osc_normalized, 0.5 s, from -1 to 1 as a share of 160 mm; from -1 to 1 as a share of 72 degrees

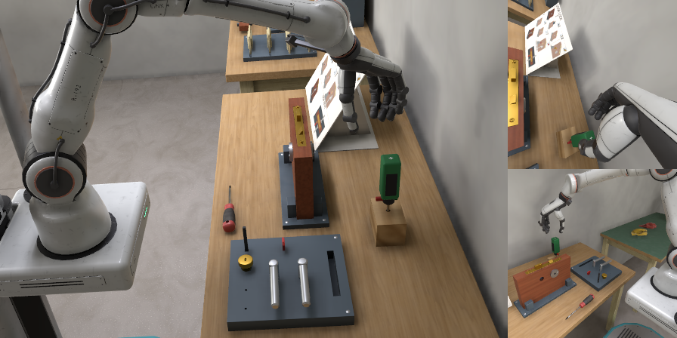R 709 205 314, 5 -14 -99, 73 68 -5, 61, tips 22 25 177, 29 108 178, 6 107 178, -17 108 173, -39 111 155. Base. Camera 504 -978 1021, -4 82 -57, 100 0 -8

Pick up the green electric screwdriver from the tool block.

[0.250, -0.192, -0.134, 0.027, 0.058, 0.390, 0.12, 0.000, -0.019, 0.000, 0.000, 0.008, 0.000, 0.000, 0.009, 0.000, 0.000, 0.000, 0.000, 0.000, 0.000, 0.000, 0.000, 0.000, 0.000]
